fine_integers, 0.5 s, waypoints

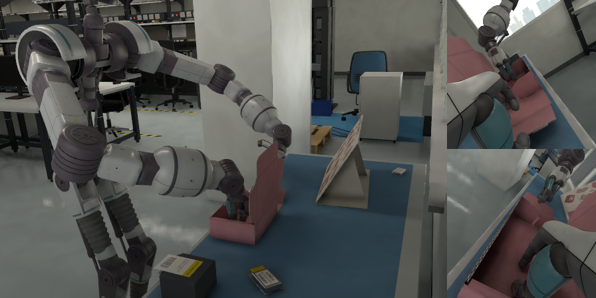R 602 -27 25, 0 -4 -100, 2 100 -4, 12, tips 21 35 154, 23 81 155, 9 54 93. L 585 269 36, 0 -30 -95, -3 95 -30, 29, tips 24 -25 133, 24 -93 136, 8 -54 93. Base. Camera 1150 -1190 714, -43 85 -30, 90 44 -6
60205,-2727,2514,290,31375,-585,1205,2136,3505,15361,2292,8086,15540,852,5414,9287,58550,26865,3602,536,-30992,4762,2856,2394,-2453,13291,2450,-9280,13574,827,-5419,9291,0,0,0

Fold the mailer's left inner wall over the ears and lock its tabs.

60175,-2761,1346,326,31368,-817,2182,2094,3571,15309,1935,10113,15719,841,5464,9343,58869,22860,8847,485,-31256,1843,2752,2464,-2552,13344,2450,-9295,13580,803,-5407,9206,0,-4,-2
